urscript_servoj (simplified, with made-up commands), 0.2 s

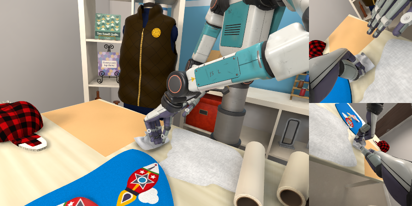R joints 12 22 -83 121 -25 -86 56, 235 54 821, 12 -11 -99, 91 41 6, 26, tips 55 104 75, 27 140 92, 4 151 96, -18 141 93, -39 120 81. L joints 42 62 -83 112 48 -38 10, 362 197 806, -11 12 -99, -64 75 16, 0, tips 15 -44 124, 21 -55 121, 3 -48 124, -13 -47 120, -28 -50 106. Torso joints 502. Camera 481 741 1122, -15 -93 -32, -99 14 6
right: servoj([0.2092, 0.3828, -1.4445, 2.1204, -0.4418, -1.5088, 0.9847])
right: rq_move(183)
right: set_thumb([0.055, 0.104, 0.075])
right: set_index([0.027, 0.140, 0.092])
right: set_middle([0.004, 0.151, 0.096])
right: set_ring([-0.018, 0.141, 0.093])
right: set_little([-0.039, 0.120, 0.081])
left: servoj([0.7344, 1.0819, -1.4531, 1.9533, 0.8401, -0.6664, 0.1770])
left: rq_move(255)
left: set_thumb([0.015, -0.044, 0.124])
left: set_index([0.021, -0.055, 0.121])
left: set_middle([0.003, -0.048, 0.124])
left: set_ring([-0.013, -0.047, 0.120])
left: set_little([-0.028, -0.050, 0.106])
set_torso([0.502])

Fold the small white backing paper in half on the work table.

right: servoj([0.2093, 0.3819, -1.4444, 2.1185, -0.4413, -1.5079, 0.9849])
right: rq_move(184)
right: set_middle([0.005, 0.150, 0.096])
right: set_ring([-0.018, 0.142, 0.092])
left: servoj([0.7922, 1.1083, -1.4740, 1.8975, 0.9765, -0.6307, 0.0549])
left: set_thumb([0.015, -0.048, 0.122])
left: set_index([0.021, -0.051, 0.119])
left: set_middle([0.004, -0.047, 0.123])
left: set_little([-0.027, -0.050, 0.106])
